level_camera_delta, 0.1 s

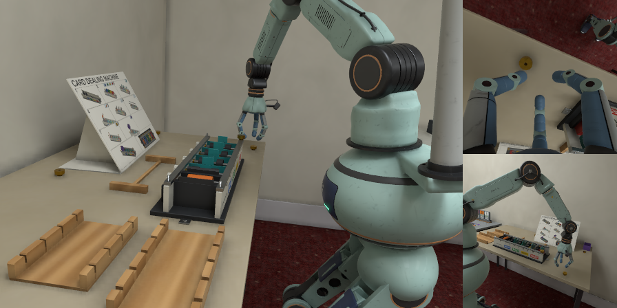R 103 301 1316, 1 100 0, -26 0 -97, 46, tips 0 -31 147, 26 15 146, -27 15 146. Base. Camera 368, 2 28 96, 100 -7 0

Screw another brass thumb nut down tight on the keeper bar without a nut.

R508516526501487501499t500500500i500500500m500500500 B500500500
